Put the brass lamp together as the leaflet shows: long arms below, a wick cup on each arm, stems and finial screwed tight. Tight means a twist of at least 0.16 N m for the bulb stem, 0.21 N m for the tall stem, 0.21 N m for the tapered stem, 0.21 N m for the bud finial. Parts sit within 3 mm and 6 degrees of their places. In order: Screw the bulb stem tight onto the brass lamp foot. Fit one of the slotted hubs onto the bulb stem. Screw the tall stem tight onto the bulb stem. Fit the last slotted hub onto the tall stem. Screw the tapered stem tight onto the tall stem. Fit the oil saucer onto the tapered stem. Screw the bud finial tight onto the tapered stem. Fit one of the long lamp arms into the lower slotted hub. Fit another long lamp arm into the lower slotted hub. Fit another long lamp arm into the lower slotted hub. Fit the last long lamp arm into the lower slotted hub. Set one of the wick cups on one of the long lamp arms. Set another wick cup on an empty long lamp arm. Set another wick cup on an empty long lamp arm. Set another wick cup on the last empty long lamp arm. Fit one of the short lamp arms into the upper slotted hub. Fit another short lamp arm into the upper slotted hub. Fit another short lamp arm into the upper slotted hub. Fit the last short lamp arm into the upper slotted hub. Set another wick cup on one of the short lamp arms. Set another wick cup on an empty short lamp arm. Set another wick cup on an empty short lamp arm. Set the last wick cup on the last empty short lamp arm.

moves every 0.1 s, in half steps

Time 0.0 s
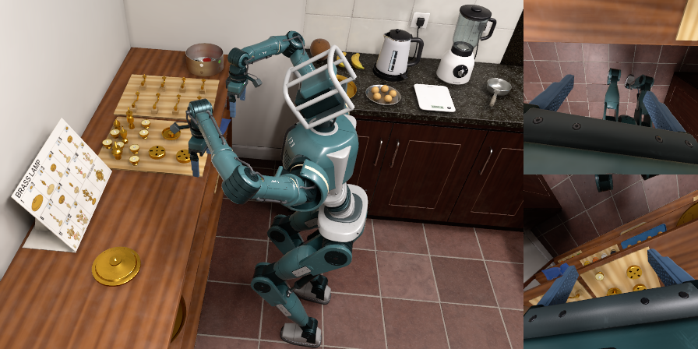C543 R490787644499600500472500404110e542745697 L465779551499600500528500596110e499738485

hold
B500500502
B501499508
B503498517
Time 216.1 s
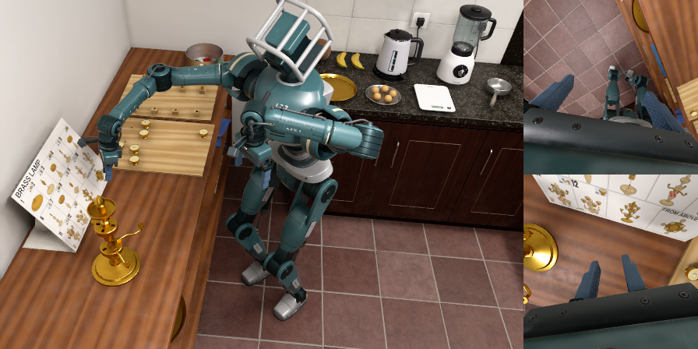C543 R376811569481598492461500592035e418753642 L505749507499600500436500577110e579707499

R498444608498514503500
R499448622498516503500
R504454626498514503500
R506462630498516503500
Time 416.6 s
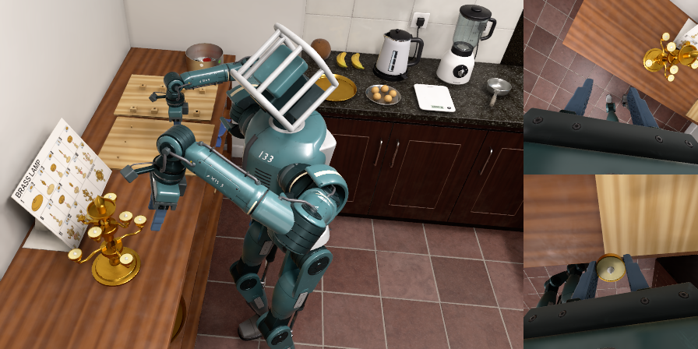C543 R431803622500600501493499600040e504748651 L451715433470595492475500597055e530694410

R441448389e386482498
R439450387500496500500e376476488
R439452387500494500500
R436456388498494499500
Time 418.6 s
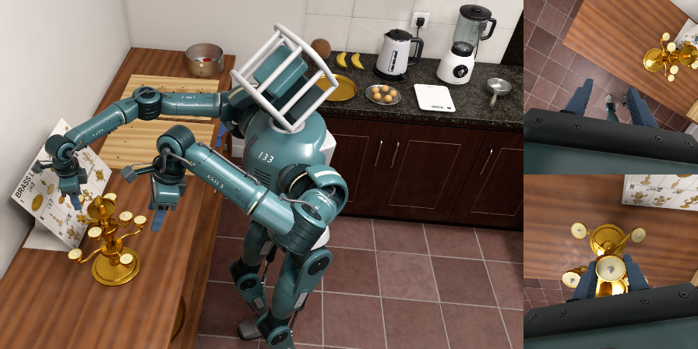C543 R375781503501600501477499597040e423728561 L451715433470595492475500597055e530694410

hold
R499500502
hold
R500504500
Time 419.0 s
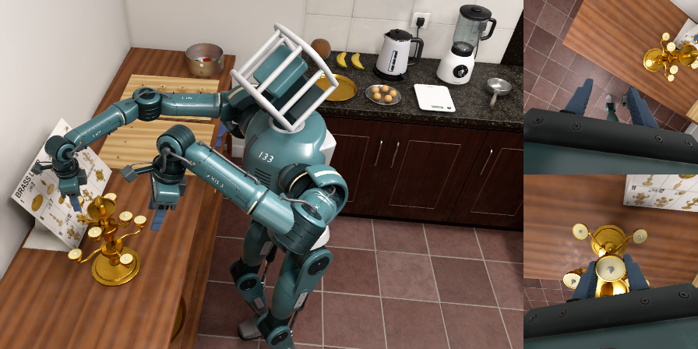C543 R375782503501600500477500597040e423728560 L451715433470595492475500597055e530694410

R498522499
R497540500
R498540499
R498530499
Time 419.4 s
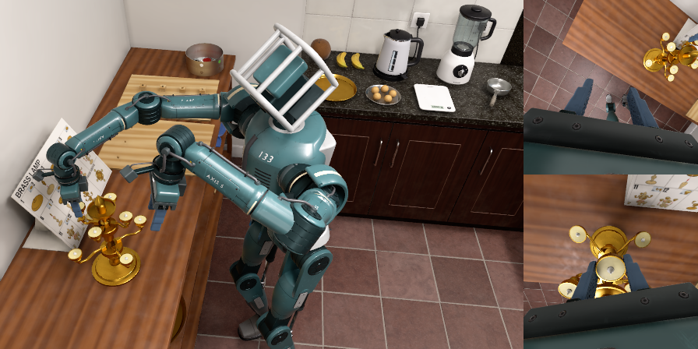C543 R374789503501600500477500597040e423731560 L451715433470595492475500597055e530694410

R500520500
R500514500
R500512500
R500514500
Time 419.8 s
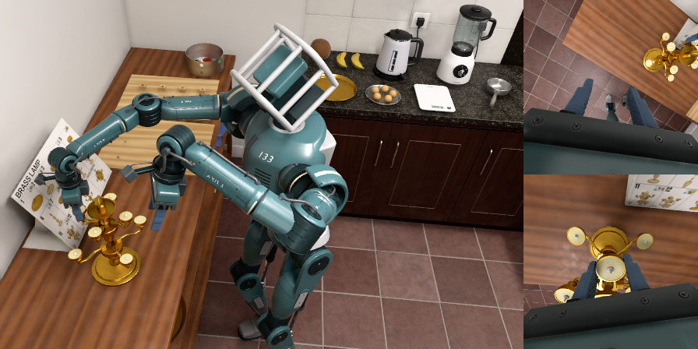C543 R374792503501600500477500597040e423733560 L451715433470595492475500597055e530694410

R500510500
hold
hold
R502504501
R500510500
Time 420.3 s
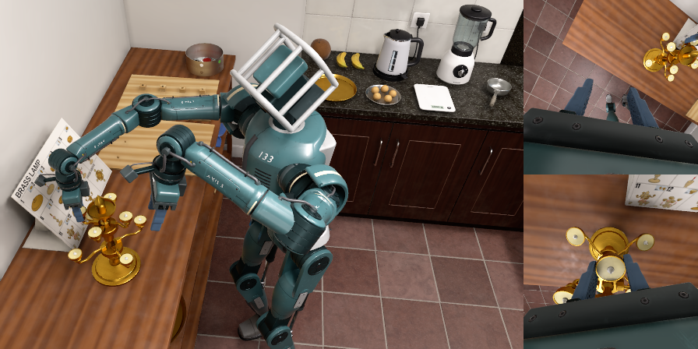C543 R374793503501600500477500597040e423734560 L451715433470595492475500597055e530694410

R500508500
R500502500501500498515
hold
R500502500500500500500
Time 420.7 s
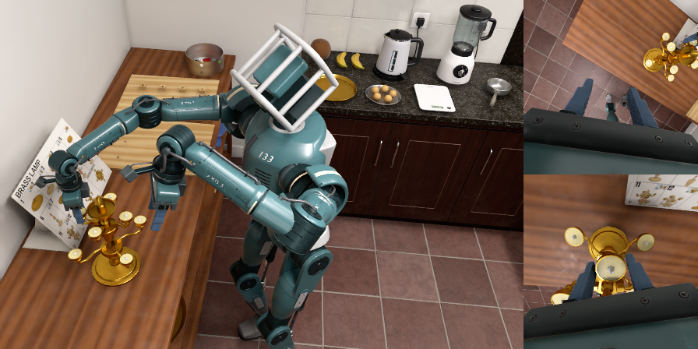C543 R374794503502600501477500597051e423735559 L451715433470595492475500597055e530694410

hold
R499494502
R499470502
R500444510e502464514
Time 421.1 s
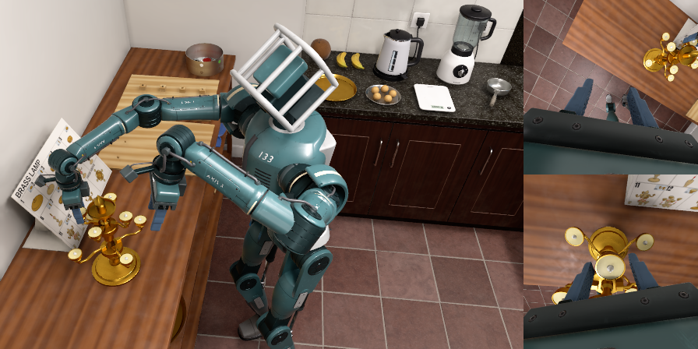C543 R374792503501600501477500597055e423733560 L451715433470595492475500597055e530694410

R497426546
R491418588500500500525
R490418612
R492420619499500502500
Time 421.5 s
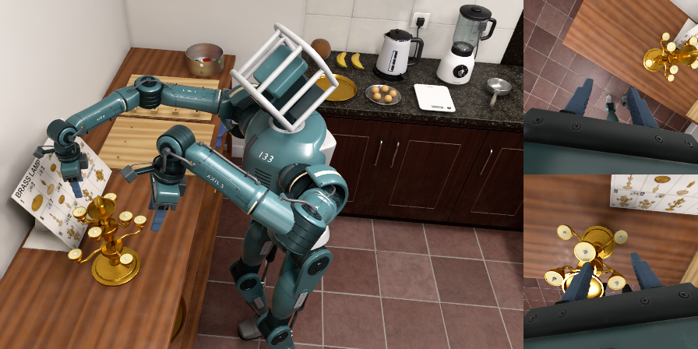C543 R373775519501600500477500597065e423724575 L451715433470595492475500597055e530694410

R496420614
R498422606
R499440581
R499460556
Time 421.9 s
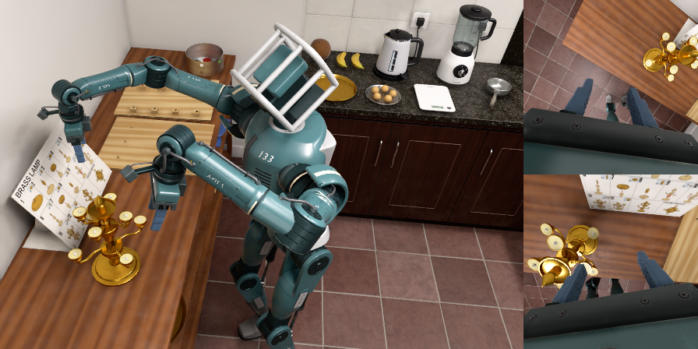C543 R372760541500600499477501597080e426718592 L451715433470595492475500597055e530694410

R499480527
R499494507502500501500
hold
R500500500
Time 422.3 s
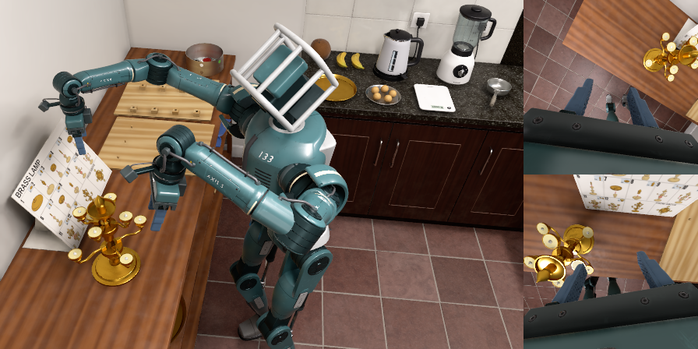C543 R372757545499600500477500597080e427717594 L451715433470595492475500597055e530694410

hold
hold
hold
hold
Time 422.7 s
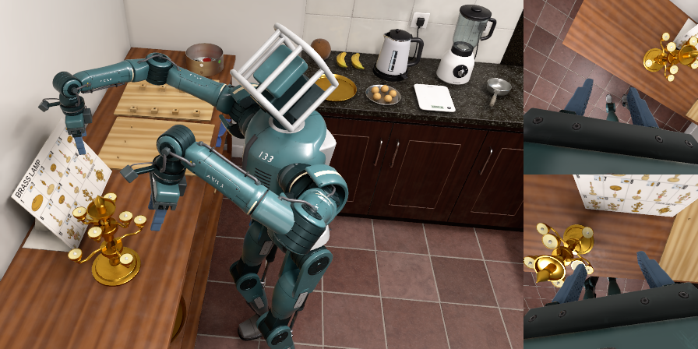C543 R372757545500600500477500597080e427717594 L451715433470595492475500597055e530694410

hold
hold
hold
hold
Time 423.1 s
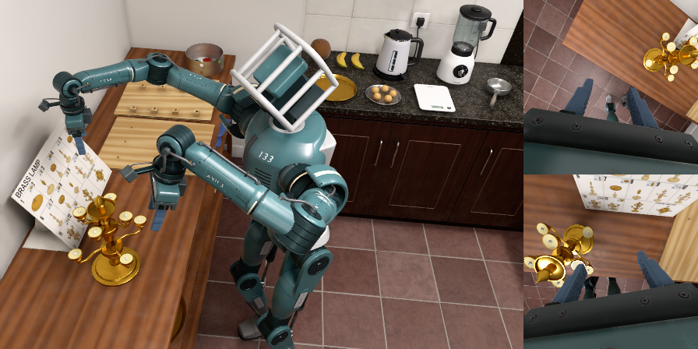C543 R372757545500600500477500597080e427717594 L451715433470595492475500597055e530694410

done
